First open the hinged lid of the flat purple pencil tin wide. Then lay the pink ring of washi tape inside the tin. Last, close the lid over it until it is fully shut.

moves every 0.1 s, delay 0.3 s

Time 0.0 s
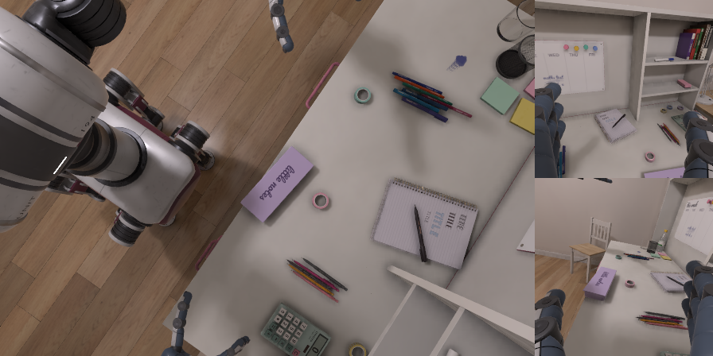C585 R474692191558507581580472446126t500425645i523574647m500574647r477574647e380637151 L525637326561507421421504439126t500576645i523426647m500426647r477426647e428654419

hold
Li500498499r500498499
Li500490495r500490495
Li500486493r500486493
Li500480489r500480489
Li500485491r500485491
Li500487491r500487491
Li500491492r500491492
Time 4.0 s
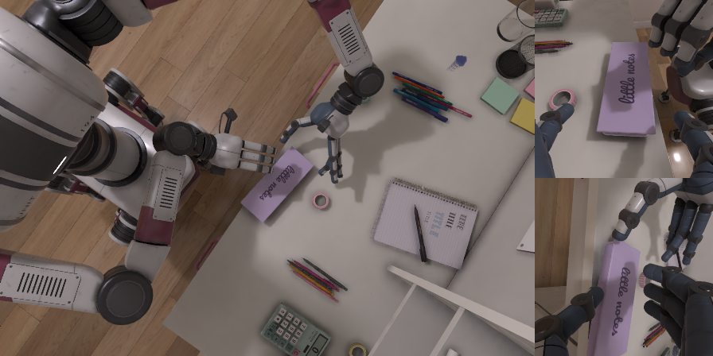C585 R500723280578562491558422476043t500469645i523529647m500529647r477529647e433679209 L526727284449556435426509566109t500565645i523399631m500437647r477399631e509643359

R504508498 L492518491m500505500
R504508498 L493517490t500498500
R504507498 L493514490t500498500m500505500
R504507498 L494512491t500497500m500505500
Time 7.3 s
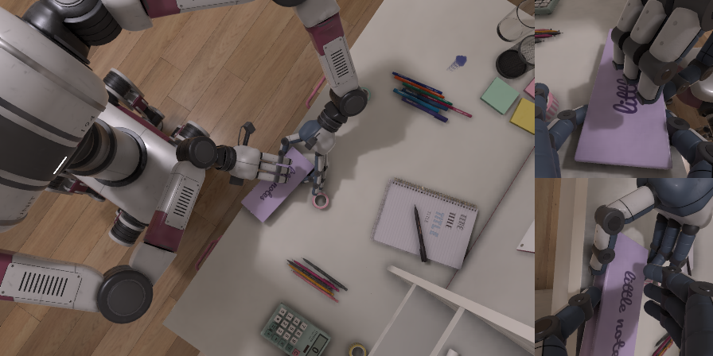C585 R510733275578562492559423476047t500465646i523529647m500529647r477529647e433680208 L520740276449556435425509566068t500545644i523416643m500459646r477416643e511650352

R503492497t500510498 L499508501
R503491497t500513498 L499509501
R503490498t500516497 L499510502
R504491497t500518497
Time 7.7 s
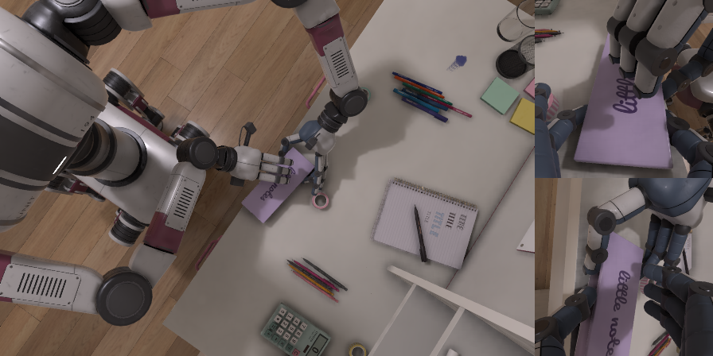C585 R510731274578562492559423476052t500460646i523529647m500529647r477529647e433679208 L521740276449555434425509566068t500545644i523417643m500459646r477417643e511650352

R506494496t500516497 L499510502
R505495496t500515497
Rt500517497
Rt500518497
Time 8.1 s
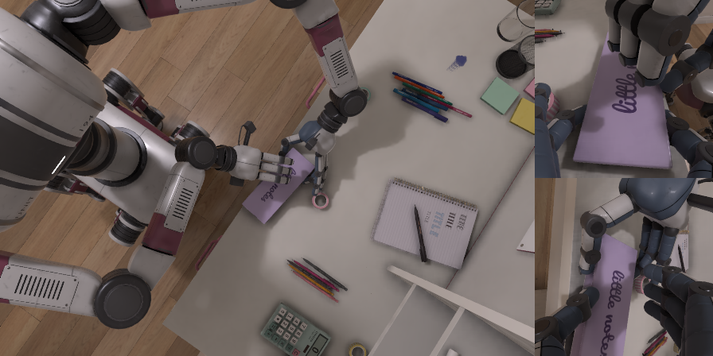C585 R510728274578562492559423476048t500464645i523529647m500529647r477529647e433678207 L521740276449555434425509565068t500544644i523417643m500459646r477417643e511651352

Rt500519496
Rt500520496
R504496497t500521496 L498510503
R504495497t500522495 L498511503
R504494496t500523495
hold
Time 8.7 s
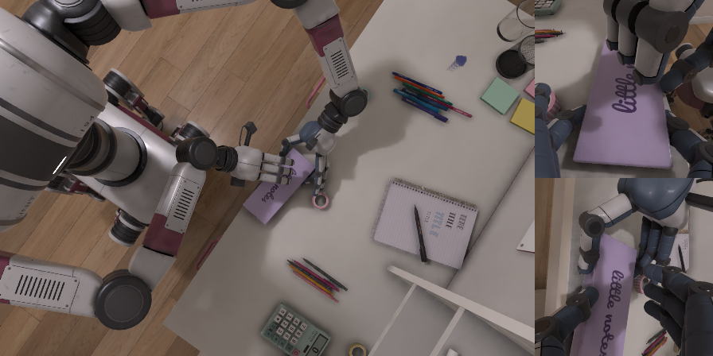C585 R511728274578562492559423476048t500463645i523529647m500529647r477529647e433678207 L521740275450555434425509565068t500544644i523417643m500458646r477417643e511651352

Rt500523494
Rt500524494
hold
Rt500524493
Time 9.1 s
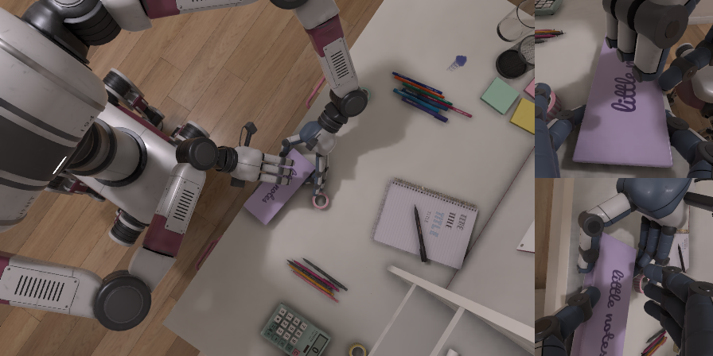C585 R511728274578562492559423476047t500465645i523529647m500529647r477529647e433677207 L521740275449555433425509565068t500544644i523417643m500458646r477417643e511651352

R505494498t500520494 L497512503
R501498500t500493502e499502500
R501499500t500485504
Rt500484504
hold
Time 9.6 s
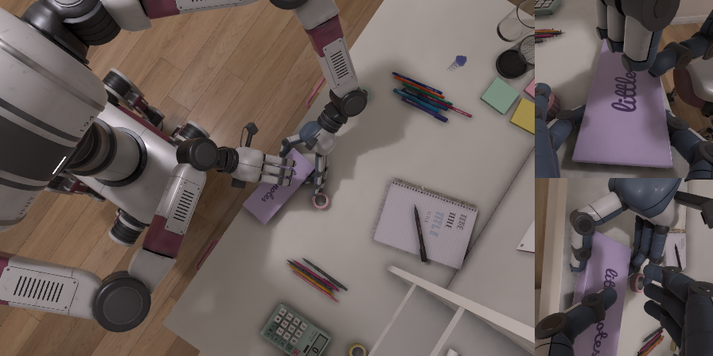C585 R512726273578562492558422476026t500486640i523530647m500530647r477530647e433677206 L521741276450555434425510565068t500544644i523417643m500458646r477416643e511651352

hold
hold
hold
hold
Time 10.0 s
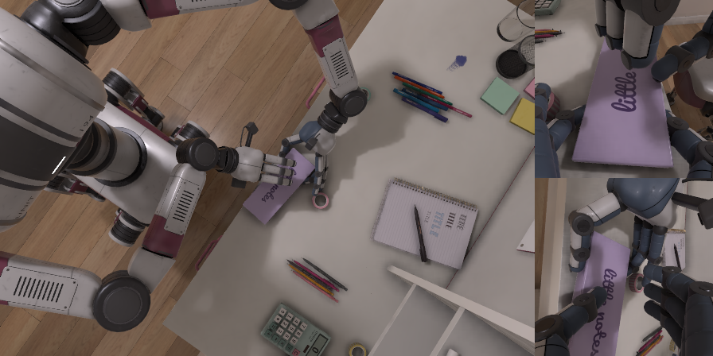C585 R511726273578562492558422476041t500471644i523529647m500530647r477530647e433677206 L521741276449555434425510565068t500544644i523417643m500458646r477416643e511651352

R502501500
hold
R502500500
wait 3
R496501504499499494500 L499505501t500483498m500529494
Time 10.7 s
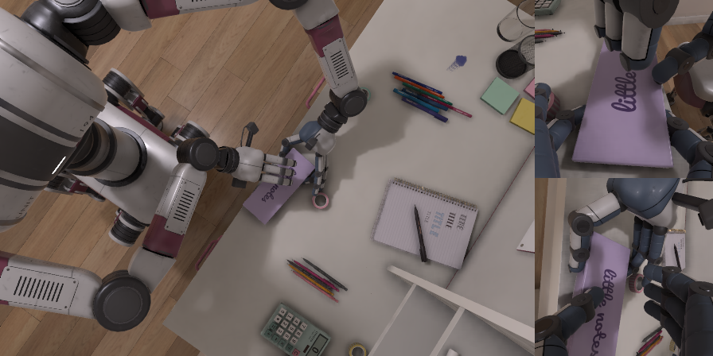C585 R512726273578562492558422476043t500469644i523529647m500530647r477530647e433677207 L521741276449555434425510565068t500544644i523417643m500458646r477416643e511651352

R491501509497498488500 L499501500t500501500m500500501r500501500
R488502511496497485500 L499500500t500501500m500499500r500499500
R487501512496497484500 L499500500501500500500t500503500m500498500r500499500
R487502511496497484500 L500499500499500499500t500503500m500498500r500501500
R490504509495497483500e494515508 L500498500498500497500t500507500i500494497m500495500r500501500
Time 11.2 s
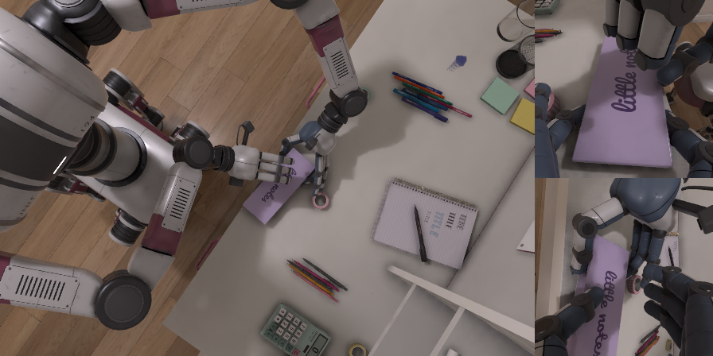C585 R510726275585552492550416480043t500469644i523530647m500530647r477530647e433680207 L521740276449556434425510566071t500545644i523417643m500456647r477416643e511650352

R493508506495497483500 L500498500497500496500i500488493m500495500r500489492
R494510503496498483500 L500498500497500496500t500504501i500486490r500484489
R496510502496498484500 Li500490492r500487491
R497510502496498485500 Lr500490493
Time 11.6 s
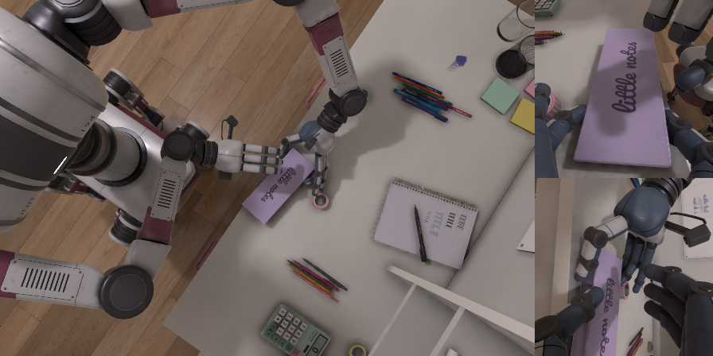C585 R505726279594533493532406486043t500469644i523530647m500530647r477530647e431684210 L521740276451556433425512565077t500548644i523416643m500454647r477417643e511650354

R498507501498498490500 Lt500499500r500494495
hold
hold
Lr500497497
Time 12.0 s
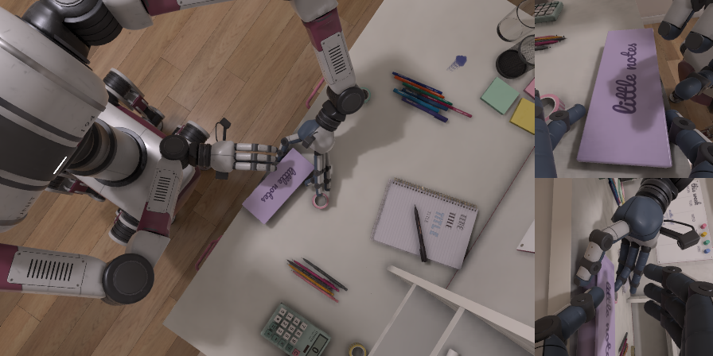C585 R504729280600507495507400494043t500469644i523530647m500530647r477530647e429690214 L521739275453556432426517565084t500552645i523406637m500450646r477400631e510649355

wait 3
R499501500 L499501500
hold
hold
L500501500
hold
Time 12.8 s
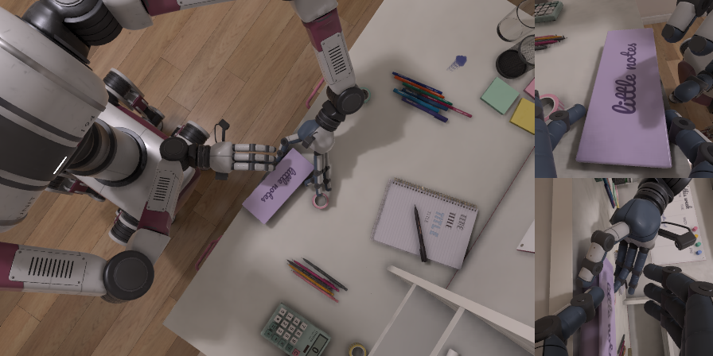C585 R503730280600506495506400494043t500469644i523530647m500530647r477530647e429690214 L521739275453556432426516565083t500551645i523406637m500450646r477400631e510650355

R500500500
R501502499499500497500 Lt500496500i500491493m500505500r500498498
R502506498498499492500
R502507498498499491500 Lt500496500m500505500
R503504498 Lt500497500m500505500r500497497
R504501498 Lm500505500
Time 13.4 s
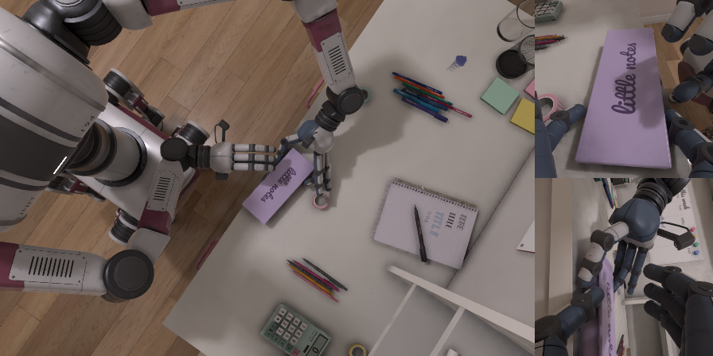C585 R504731280600501496500400495043t500469644i523530647m500530647r477530647e428691215 L521740275453556432426516565078t500549645i523402633m500453646r477400632e510650355

R503500498 Lt500502500m500501500
R502500498 Lt500489500i500500499m500519498r500498498
R502501498 Lt500475497i500502502m500538491r500501501
Lt500464493i500505504m500550483r500504503
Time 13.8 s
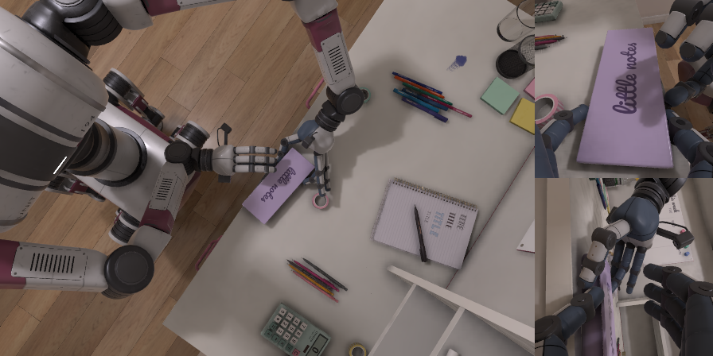C585 R505732279600496496496400496043t500469644i523530647m500530647r477530647e428692216 L521740275453556432426516565075t500548645i523399631m500455646r477401632e510650355

R502500499 Li500506505m500547484r500506504
Rt500499501 Lt500463491i500507505m500551481r500506505
R501500499 Li500506504r500507504
Li500505503r500507504
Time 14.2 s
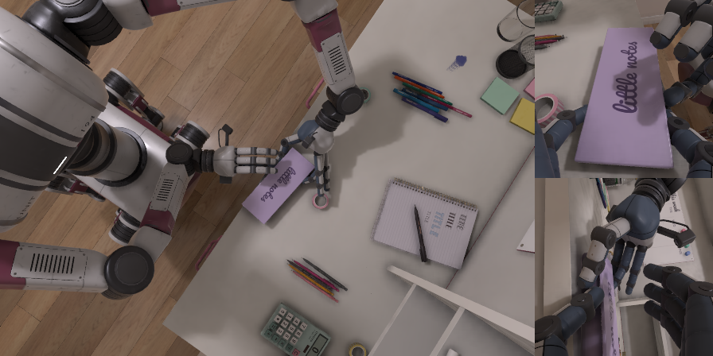C585 R506732279600496496496400496043t500469644i523530647m500530647r477530647e428691216 L521740275453556432426516565068t500545645i523404635m500459646r477405636e510650355

Lt500465492i500505503r500507504
Rt500498500 Li500506503r500507504
Li500506503r500507504
R501498499 L500502501i500505503r500506503
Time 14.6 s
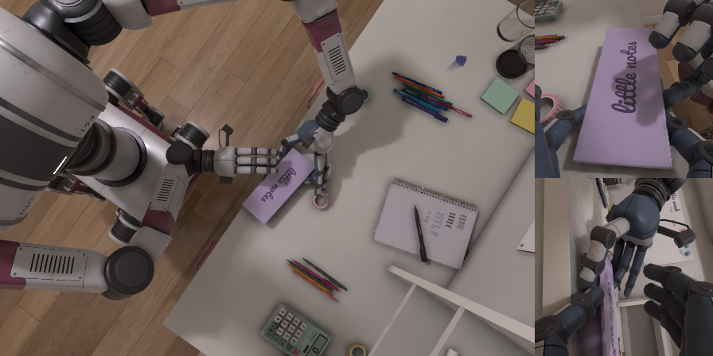C585 R506732278600497496496400496043t500469645i523530647m500530647r477530647e428691216 L521740275453556432426516565068t500544644i523411640m500458646r477413641e510650355

R501496499 L500504501i500506503
R501494499 L500505500
R501494499 L499506501i500503501r500502501
R502494499t500501500 L499507501i500502501
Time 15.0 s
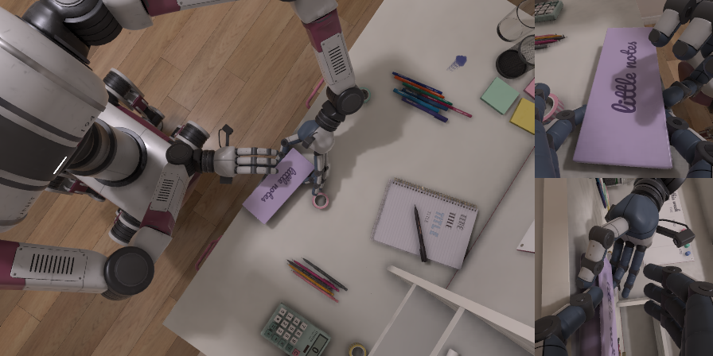C585 R506731278600497496497400496045t500467645i523530647m500530647r477530647e429691216 L521740275453556432426516565068t500544644i523418643m500458646r477420644e510650355

R502494499t500502500
R502493499t500503500 L500508501
R502493499t500505500
Rt500508499 L499508501
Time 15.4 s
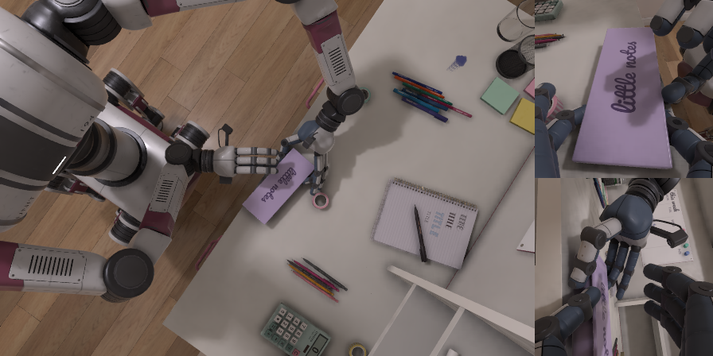C585 R506729278600497496497400496047t500465645i523530647m500530647r477530647e429690215 L521740275452555432425515565068t500544644i523421645m500458646r477422645e510650354

Rt500511499
Rt500513498
Rt500514498
Rt500516498
Rt500517497
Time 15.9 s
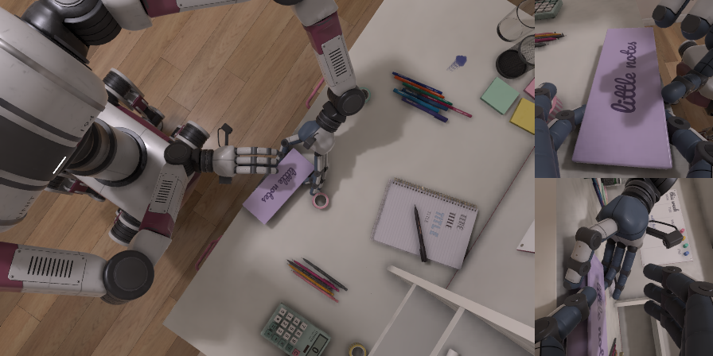C585 R506728278600498496497400496051t500461646i523530647m500530647r477530647e429689214 L521740275451555432425514565068t500544644i523422645m500458646r477422645e511651354

Rt500518497
Rt500519497
R502496499499500496500t500520496 L499508501
R500495499499500491500t500521496 L499509501
R499493499499501486500t500522495e496510508
R498493498499501484500t500523495e495511510 L499510501
R497499499499500487500t500502500e495510510
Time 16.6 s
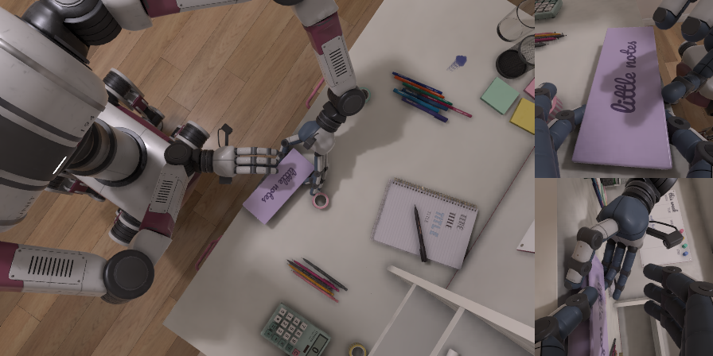C585 R505728278600493497493400496050t500462646i523530647m500530647r477530647e429690215 L521740275451555432425514565068t500544644i523422645m500458646r477422645e511651354

Rt500490502
Rt500487503
hold
R501500500t500494501
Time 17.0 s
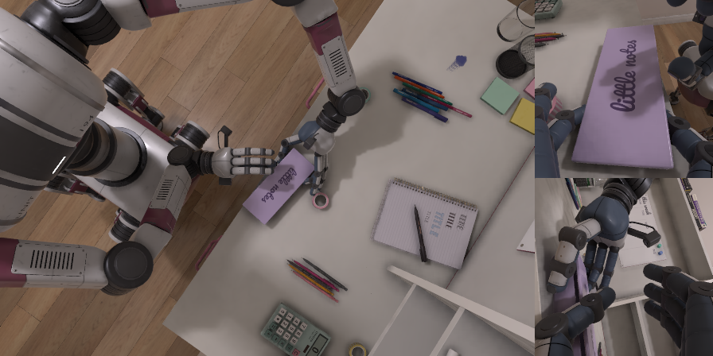C585 R504726278597476496476403497033t500479643i523530647m500530647r477530647e427693219 L521740275451555432425514565068t500544644i523422645m500458646r477422645e511651353

hold
R501500500
hold
R502500500
hold
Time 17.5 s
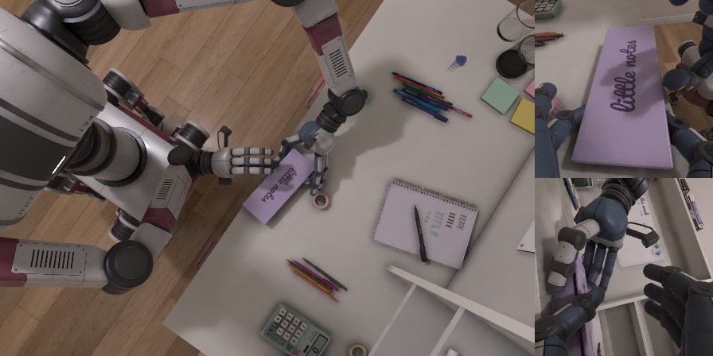C585 R504726278597476496476403498043t500469645i523530647m500530647r477530647e427693219 L521740275451555432425513565068t500544644i523422645m500458646r477422645e511651353

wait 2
R501501500502500507500 L499508501
R502502501503501514500 L499506501
R502501501503501517500 L499504501
R501501501503501518500 L499503501
R501502501504501519500
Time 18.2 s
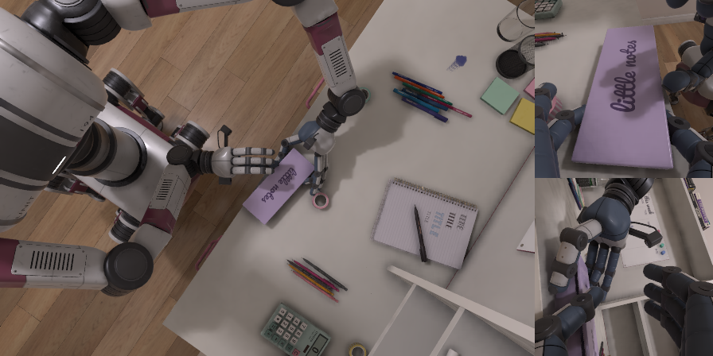C585 R505726278599486495485401495043t500469645i523530647m500530647r477530647e428692216 L521740275451555432425514565068t500544644i523422645m500458646r477422645e511651354

R502503500504501519500 L500503501
R503503500504502519500
R505504498504503519500e502494493
R505506498505503519500
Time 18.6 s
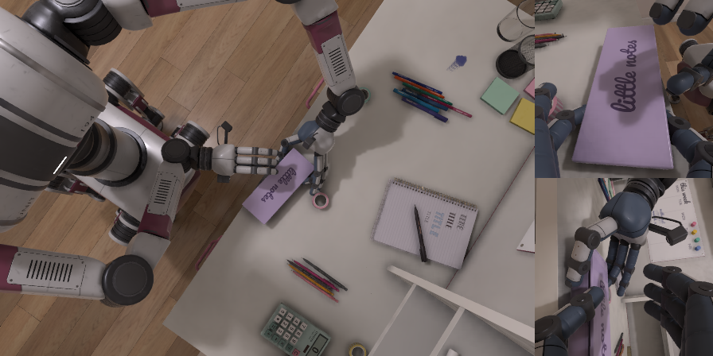C585 R505727278599513494512401490043t500469645i523530647m500530647r477530647e430687212 L521740275452556432426515565068t500544645i523422645m500458646r477422645e511650354

R505506497505503519500
R506506496505503518500
R507507495505503518500
R508507494504502516500
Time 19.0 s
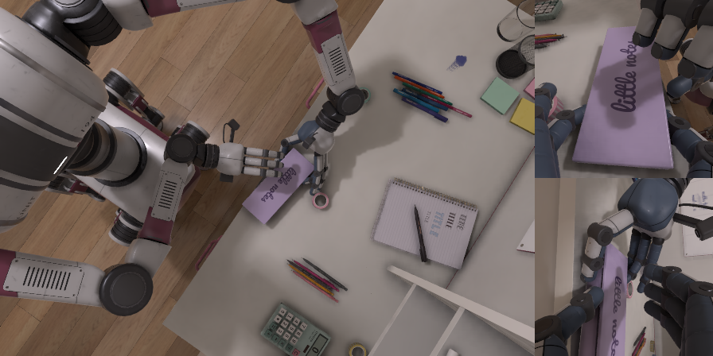C585 R507730277593537492535408483043t500469645i523530647m500530647r477530647e430686210 L521740275452556432426516565068t500544645i523422645m500458646r477422645e511650355

R508504495502501512500
R506500496501500507500
R503496498
R502493498
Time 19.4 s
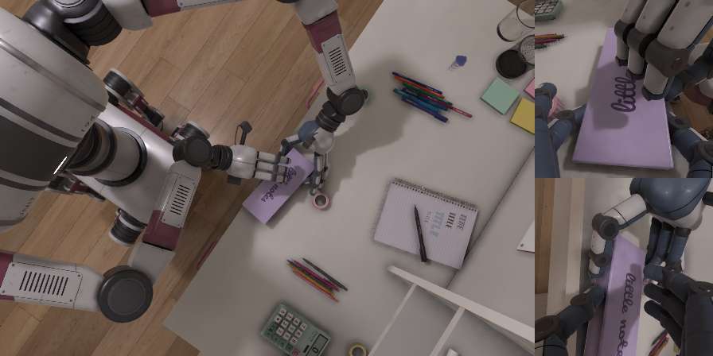C585 R510733275580559491556421476043t500469645i523530647m500530647r477530647e432681209 L521740275452556432426516565068t500544645i523422645m500458646r477422645e511650355

R502492498
R504493497t500502500e500498498
R505494495e499499498
R506494494t500504500
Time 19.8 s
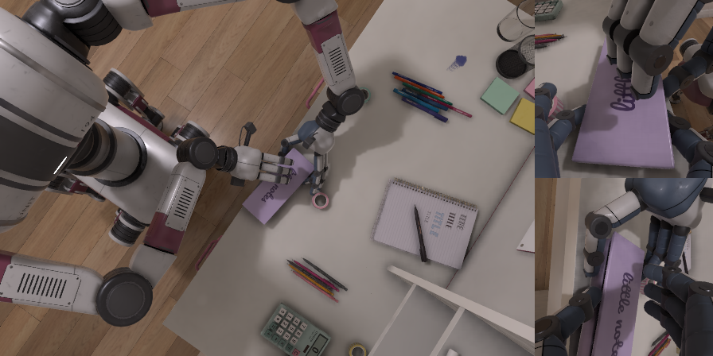C585 R510730274578561492558422476045t500467645i523530647m500530647r477530647e433679208 L521740275452555432426516565068t500544645i523422645m500458646r477422645e511650355

R506494494
R505496495t500508499
Rt500511499
R501501499t500505499
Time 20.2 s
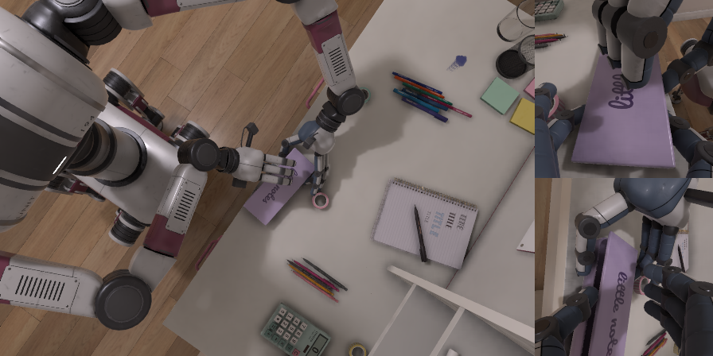C585 R512728273578562493559423475050t500462646i523530647m500530647r477530647e433678207 L521740275453556432425516565068t500543645i523422645m500457646r477422645e511650354

Rt500501500
Rt500499500
Rt500498500
hold
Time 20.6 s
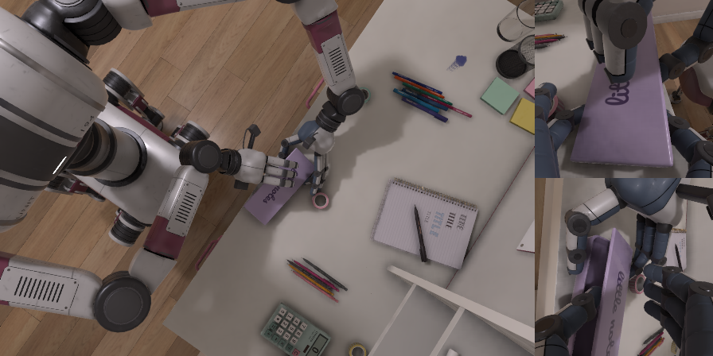C585 R513727272579561492558422476042t500470645i523530647m500530647r477530647e433677206 L521740275452555432426516565068t500543645i523422645m500457646r477422645e511650355

R499501500t500499500
hold
hold
hold
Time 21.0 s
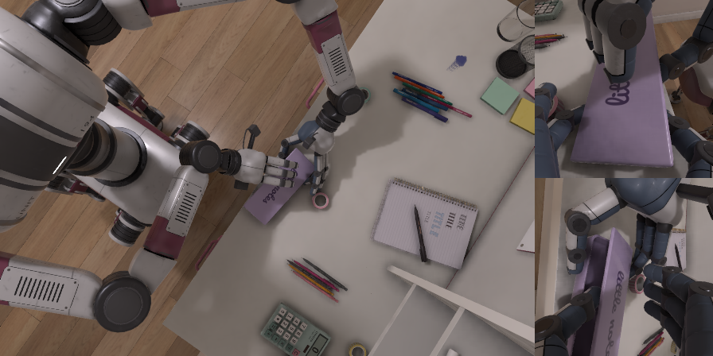C585 R513727272579561492558422476044t500469645i523530647m500530647r477530647e433677206 L521740275452555432426516565068t500543645i523422645m500457646r477422645e511650354

L500500500500500500500
hold
hold
hold
Lt500479496m500534492
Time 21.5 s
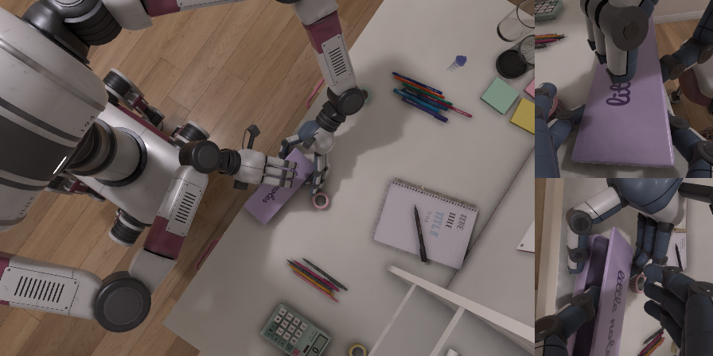C585 R513727272579561492558422476044t500468645i523530647m500530647r477530647e433677206 L521740275452555432426515565068t500544645i523422645m500458646r477422645e511650354

Lt500496500m500506500
Lt500501500m500499500
Lt500502500m500498500
Lt500503500m500497500
Lt500506501i500496498m500494500r500495498
Lt500511500i500486492m500491500r500486492
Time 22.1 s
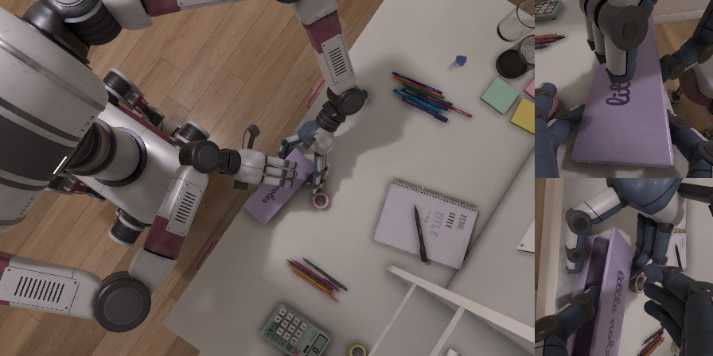C585 R513727272579561492558422476044t500469645i523530647m500530647r477530647e433677206 L521740275452555432426516565073t500546645i523422645m500455646r477422645e511650355

Lt500514500m500491500r500482489
Lt500515499i500486492m500496500r500484489
Lt500514499i500487491m500500499r500488491
Lt500512498i500490492m500502500r500492494
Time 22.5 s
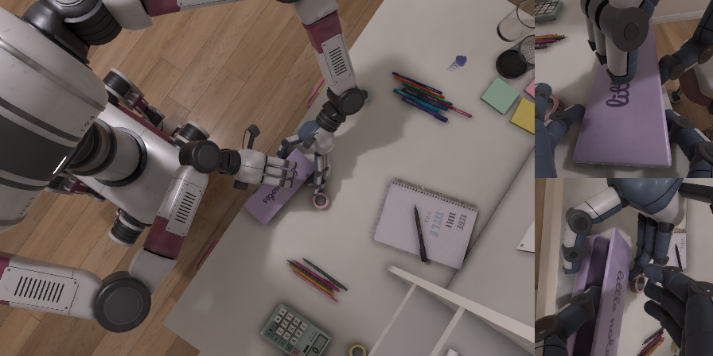C585 R513727272579561492558422476044t500469645i523530647m500530647r477530647e433677206 L521740275452555432425516565088t500552645i523412640m500447647r477411639e511650355

Lt500503499i500493494m500501500r500495496
Lt500498499
Lt500495500
L502499503t500495500
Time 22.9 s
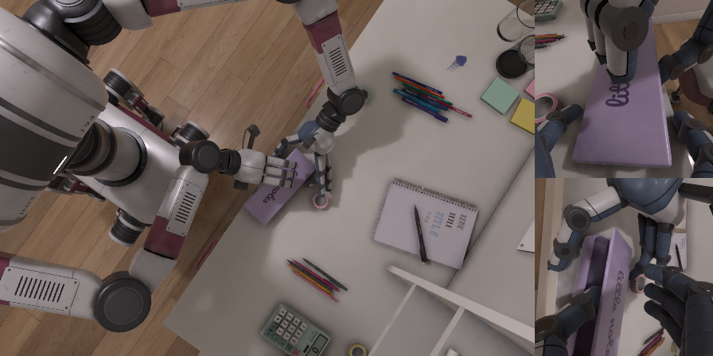C585 R513727272579561492558422476044t500469645i523530647m500530647r477530647e433677206 L521740275452555432426515565101t500565644i523401632m500447646r477399630e511650354

L507496510500500499500t500495501
L511490517
L514481521t500496501
L514472519t500495500
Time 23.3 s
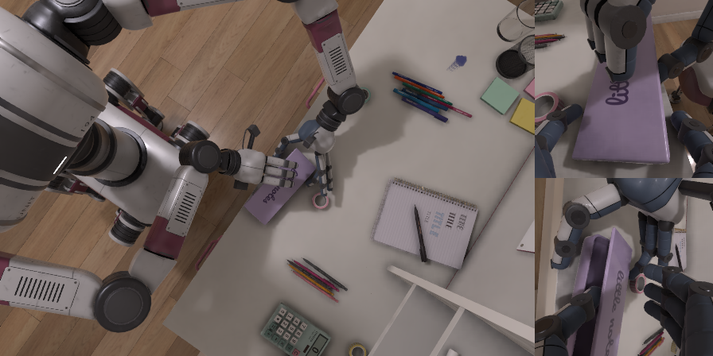C585 R513727272579561492558422476044t500468645i523530647m500530647r477530647e433677206 L521740276452556432426516565096t500561644i523398630m500447646r477398630e510650355

L509462511501501500500t500496500
L503455504
L501451501502500499500
L501452497
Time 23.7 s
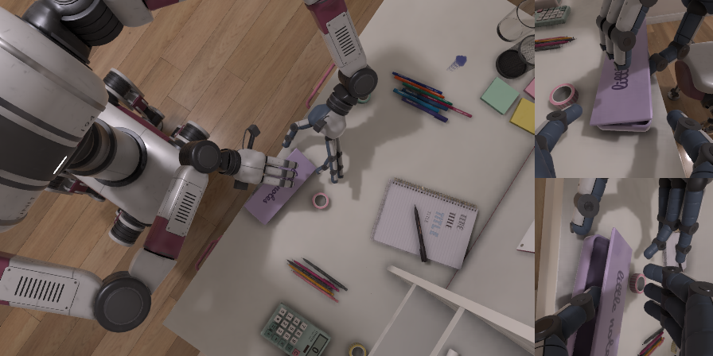C585 R513727272579561492558422476044t500469645i523530647m500530647r477530647e433677206 L527728284453556432426516565091t500556645i523398630m500447646r477398630e509643362

L505456488503500500500
L511464477504500499500
L516477466505500499500
L519490459506499498500
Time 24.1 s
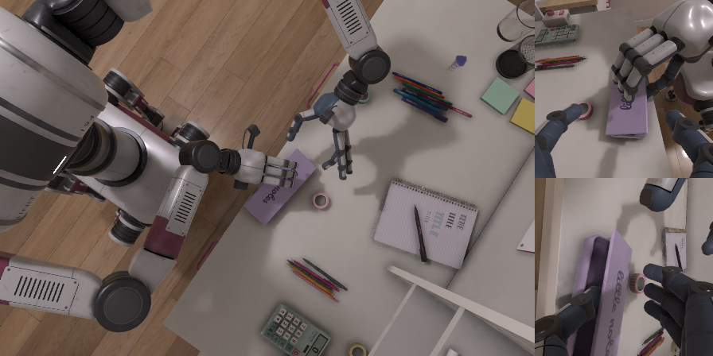C585 R513727272579561492558422476044t500468645i523530647m500530647r477530647e433677206 L528710283454558433426516565090t500555645i523398630m500447646r477398630e506633367

L521502457507499498500
L519513461508499498500
L514528470509499497500
L508540481509498496500
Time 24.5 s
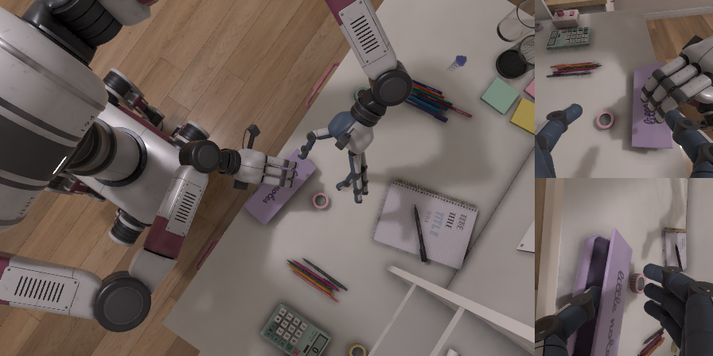C585 R513727272579561492558422476044t500468645i523530647m500530647r477530647e433677206 L536703267456566439426511566090t500555645i523398630m500447646r477398630e510626349

L504545492508498496500
R500500501 L501542498507499497500
L500533500506499498500
L500522500504499499500
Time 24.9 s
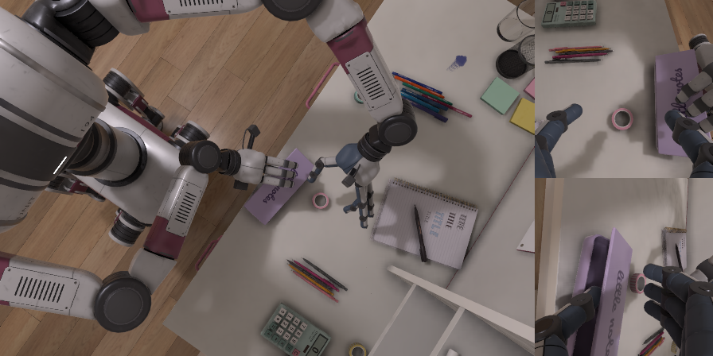C585 R513727272579561492558422476044t500468645i523530647m500530647r477530647e433677206 L540717258459575448425506566090t500555645i523398630m500447646r477398630e513632333

L500511500502499499500
hold
hold
hold
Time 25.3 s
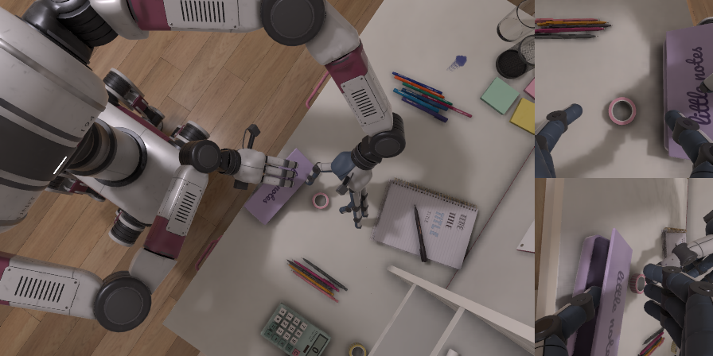C585 R513727272579561492558422476044t500468645i523530647m500530647r477530647e433677206 L540727258461578452424503565090t500555645i523398630m500447646r477398630e513636329

hold
hold
L500499500
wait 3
L499508498t500495500m500507500
